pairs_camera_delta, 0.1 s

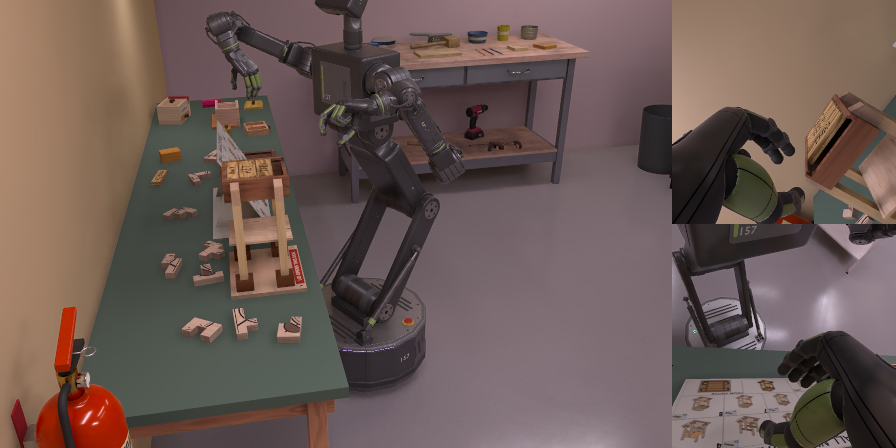R -301 -441 2131, -20 75 63, 91 38 -15, 51, tips 15 14 125, 21 80 125, 4 80 126, -13 80 122, -27 82 110. L -9 -233 1731, -52 86 -4, 84 51 18, 33, tips 15 -23 124, 24 -71 125, 6 -71 125, -10 -40 66, -21 -39 59. Base. Camera 952, -3 -90 -44

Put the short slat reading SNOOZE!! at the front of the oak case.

R: position x=+2 y=+2 z=-5 rotation rx=+0.3 ry=-0.1 rz=+0.1 grip=+1 thumb thumb_x=+0 thumb_y=-1 thumb_z=+0 index index_x=+0 index_y=+0 index_z=+0 middle middle_x=+0 middle_y=-1 middle_z=+0 ring ring_x=+0 ring_y=+0 ring_z=+0 little little_x=+0 little_y=-1 little_z=+0 | L: position x=+2 y=+4 z=-3 rotation rx=+0.3 ry=-0.1 rz=+0.1 grip=+1 thumb thumb_x=+0 thumb_y=+0 thumb_z=+0 index index_x=+0 index_y=-1 index_z=+0 middle middle_x=+0 middle_y=+0 middle_z=+0 little little_x=+0 little_y=+0 little_z=-1 | base forward=-9 left=-27 turn_left=-3.2
